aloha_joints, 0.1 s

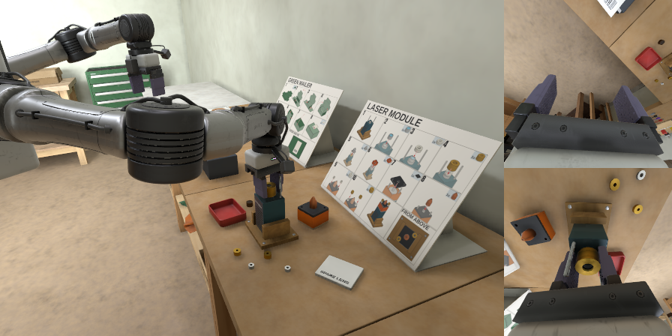R joints 71 82 -81 100 86 -80 -54, 432 -530 127, 0 0 -100, -95 30 0, 34. L joints 103 6 -85 94 103 -96 89, 441 -81 330, 0 0 -100, 0 -100 0, 94. Torso joints 361. Base. Camera -128 -963 495, 69 60 -40, 63 -77 -6
[1.792, 0.104, -1.478, 1.638, 1.799, -1.669, 1.556, 1.00, 1.237, 1.433, -1.420, 1.750, 1.493, -1.404, -0.943, 0.37, 0.361, 0.000, 0.000, 0.000]

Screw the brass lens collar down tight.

[1.793, 0.104, -1.478, 1.637, 1.800, -1.670, 1.555, 1.00, 1.296, 1.432, -1.484, 1.748, 1.500, -1.397, -0.813, 0.53, 0.361, 0.000, 0.000, 0.000]
